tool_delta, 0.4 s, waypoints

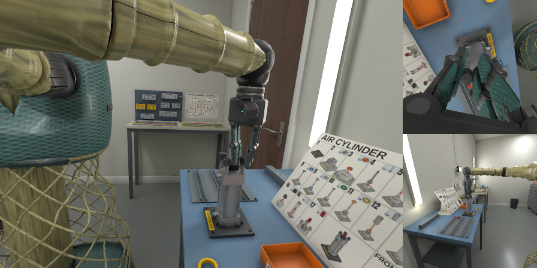R 115 155 441, 0 100 0, -89 0 45, 20. Base. Camera 376, 1 22 97, 100 -6 0

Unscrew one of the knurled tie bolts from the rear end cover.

R499495501500500471492 B500500500
